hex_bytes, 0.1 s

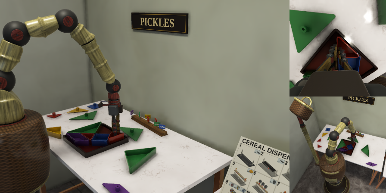R -177 697 1478, 0 100 0, -10 0 -99, 3. Base. Camera 757, 0 31 95, 100 1 0

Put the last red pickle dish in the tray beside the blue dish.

800801821800800800FFF800800800
